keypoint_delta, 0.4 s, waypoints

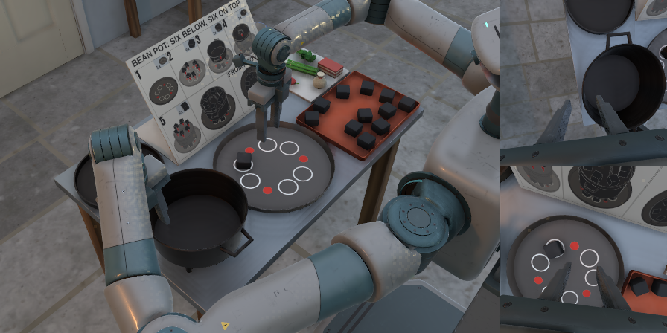R 48 962 1008, -1 100 0, 56 0 83, 54. L -197 875 628, 8 99 10, 66 -13 74, 54. Base. Camera 1040, 0 74 67, 100 0 0

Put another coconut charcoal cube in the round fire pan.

R572502561474500532528499467 L500500500 B500500500
